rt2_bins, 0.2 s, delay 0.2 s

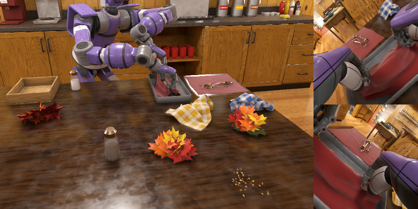R 650 -103 803, 8 15 -99, 47 87 17, 0, tips 16 45 122, 20 57 126, 4 53 124, -12 50 122. L 513 -28 847, 0 0 -100, -77 -64 0, 0, tips 15 -45 122, 21 -57 125, 5 -55 124, -13 -54 122. Base. Camera 1350 -999 1258, -59 68 -44, 75 66 0

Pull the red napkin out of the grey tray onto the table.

0 129 129 131 125 129 126 254 128 128 128 128 128 128 128 128 128 128 128 128 129 129 128 128 128 128 255 128 128 128 128 128 128 128 128 128 128 128 128 128 128 128
